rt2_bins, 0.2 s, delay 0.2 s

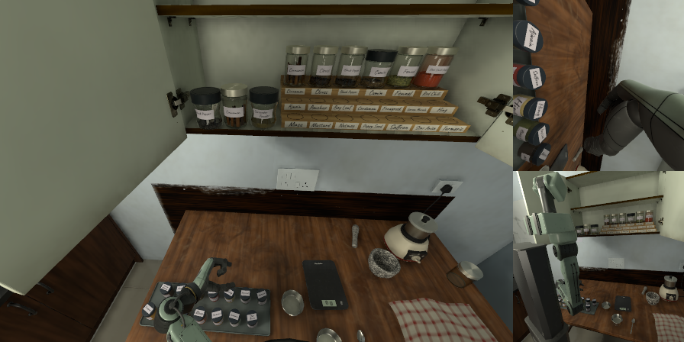R 381 275 203, 54 -65 -54, 78 62 3, 39, tips 20 16 149, 20 96 150, 8 52 90, -14 48 80. Base. Head 24 38. Camera 109 35 1004, 72 32 -62, 40 -92 0

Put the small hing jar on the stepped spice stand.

0 121 130 101 128 131 127 167 128 128 128 128 128 128 128 128 128 128 128 128 128 128 128 128 128
